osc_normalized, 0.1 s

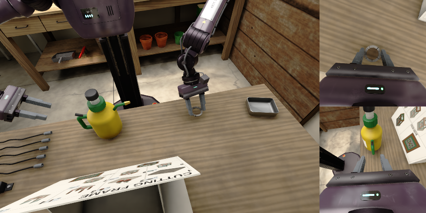R 453 -234 943, 3 79 -61, 100 -4 0, 45. L 479 324 820, 48 11 -87, 21 -98 0, 50. Base. Camera 891 125 1375, -64 7 -76, 18 98 -6

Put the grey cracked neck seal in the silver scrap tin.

[0.000, 0.000, 0.000, 0.000, 0.000, 0.000, 0.19, 0.008, 0.129, 0.039, 0.001, 0.001, -0.036, 0.27, 0.000, 0.000, 0.000]
